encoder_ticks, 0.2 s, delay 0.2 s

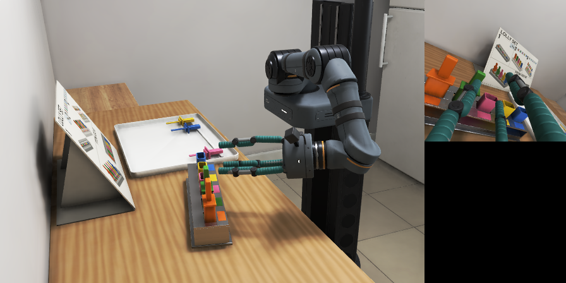R joints -49 -35 70 72 -112 122 -155, 471 431 147, 88 -46 -9, -2 -23 97, 56. Torso joints 694. Base. Camera 770 1317 568, -27 -89 -37, -95 30 -4
1488,1653,2846,2868,778,3440,279,56,694,0,0,2048

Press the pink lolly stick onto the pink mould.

1495,1654,2814,2847,862,3509,356,56,694,0,0,2048
